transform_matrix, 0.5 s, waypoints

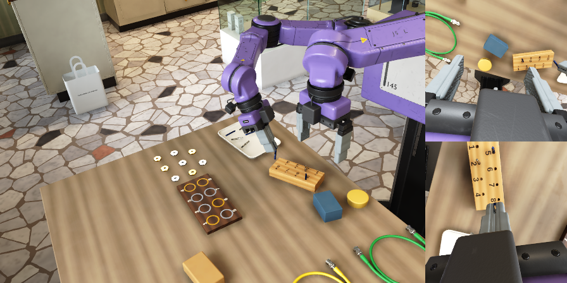R 530 -141 95, -14 41 -90, 93 37 2, 2. L 568 68 236, 0 0 -100, 0 -100 0, 94. Camera 1116 541 778, -41 -70 -59, -81 57 -10
right matrix: -0.347 0.927 -0.139 0.530 0.835 0.373 0.405 -0.141 0.428 0.025 -0.904 0.095; gripper: 0.002
left matrix: 1.000 0.000 0.001 0.568 0.000 -1.000 0.001 0.068 0.001 -0.001 -1.000 0.236; gripper: 0.094

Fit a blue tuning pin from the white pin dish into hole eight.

right matrix: -0.297 0.939 -0.173 0.532 0.816 0.343 0.466 -0.137 0.497 -0.003 -0.868 0.073; gripper: 0.000
left matrix: 1.000 0.000 0.000 0.567 0.000 -1.000 0.000 0.068 0.000 0.000 -1.000 0.236
